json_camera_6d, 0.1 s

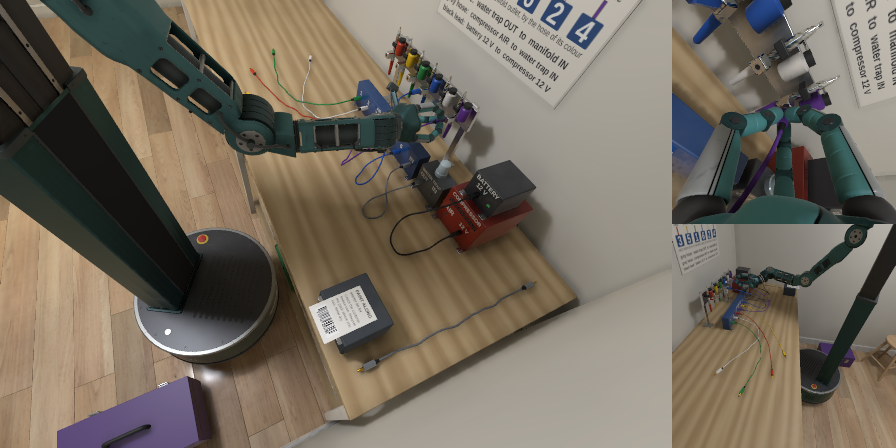R 264 -270 800, 88 -20 43, 48 39 -79, 4, tips 0 -10 151, 8 5 151, -10 6 151. Base. Camera 1432, 9 -54 -84
{"arm": {"position": [0.264, -0.270, 0.800], "rotation": [0.007, -0.898, -0.440, 0.477, 0.390, -0.788], "gripper": 0.004, "thumb": [0.000, -0.010, 0.151], "index": [0.008, 0.005, 0.151], "middle": [-0.010, 0.006, 0.151]}, "base": [0.000, 0.000, 0.000]}

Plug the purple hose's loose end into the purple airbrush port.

{"arm": {"position": [0.275, -0.274, 0.803], "rotation": [0.009, -0.899, -0.438, 0.477, 0.389, -0.788], "gripper": 0.046, "thumb": [0.000, 0.024, 0.124], "index": [-0.032, -0.018, 0.107], "middle": [0.030, -0.018, 0.107]}, "base": [0.000, 0.000, 0.000]}
